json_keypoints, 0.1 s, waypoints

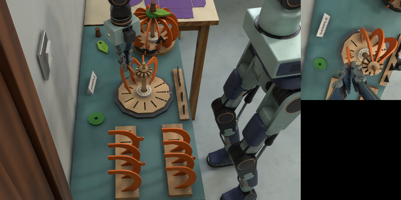R 543 -2 975, -2 2 -100, -91 -41 1, 3. Base. Camera 641 892 1848, -13 -63 -76, -98 19 1
{"arm": {"points": [546.2, -4.5, 1094.8, 553.8, 3.0, 974.7, 532.7, -6.6, 975.0]}, "base": [0.0, 0.0, 0.000]}

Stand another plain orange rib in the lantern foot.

{"arm": {"points": [540.9, -48.9, 1089.3, 542.4, -37.3, 969.5, 529.8, -52.8, 969.5]}, "base": [-0.1, 0.3, 0.000]}
